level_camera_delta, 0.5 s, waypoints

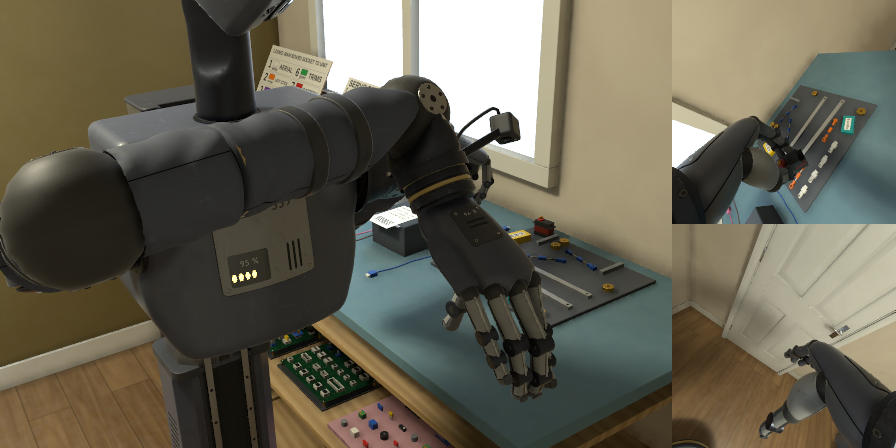R 125 376 576, 0 100 0, 53 0 -85, 96, tips 15 -12 123, 21 106 124, 4 106 125, -13 107 122, -28 104 102. L 240 555 1391, 0 100 1, -99 0 -15, 16, tips 15 -31 124, 23 -61 126, 6 -62 125, -10 -43 56, -22 -42 51. Base. Camera 1544, -2 40 92, 100 5 0

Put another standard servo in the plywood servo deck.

R500500500 L479497502498513500485t501488497i499506498m499505498r500501500l501500500 B500500500
